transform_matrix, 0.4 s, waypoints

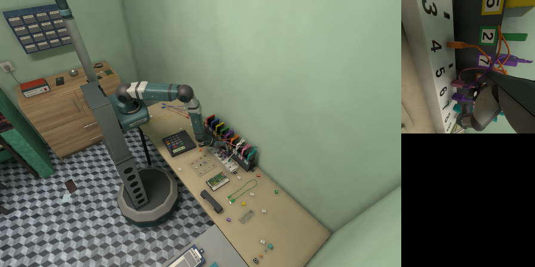R 509 -426 66, 5 -77 -64, 100 8 -1, 12, tips 18 28 107, 17 66 108, 6 44 74. Base. Camera -174 -1052 1249, 41 55 -73, 82 -58 1
matrix: -0.064 0.997 0.054 0.509 0.635 0.082 -0.768 -0.426 -0.770 -0.015 -0.638 0.066; gripper: 0.012; thumb: 0.018 0.028 0.107; index: 0.017 0.066 0.108; middle: 0.006 0.044 0.074
base: 0.000 0.000 0.000

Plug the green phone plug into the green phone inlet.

matrix: -0.064 0.996 0.057 0.506 0.635 0.085 -0.768 -0.419 -0.770 -0.013 -0.638 0.072; thumb: 0.018 0.028 0.106; index: 0.017 0.065 0.107
